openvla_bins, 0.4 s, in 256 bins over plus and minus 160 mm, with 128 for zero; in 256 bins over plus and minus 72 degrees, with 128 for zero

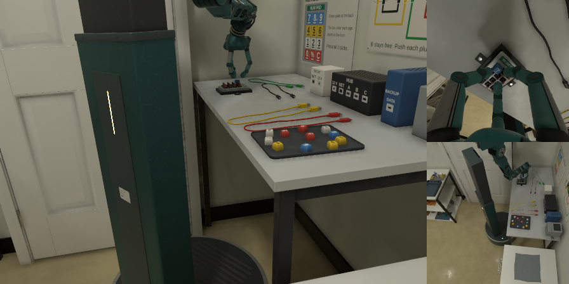R 93 -271 1267, 4 93 36, 43 31 -85, 26, tips 0 -21 153, 19 11 152, -18 11 152. Base. Camera 269, -4 -93 -36

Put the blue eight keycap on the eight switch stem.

141 134 86 129 132 130 45 128 128 128 128 128 128 128 128 128 128 128 128
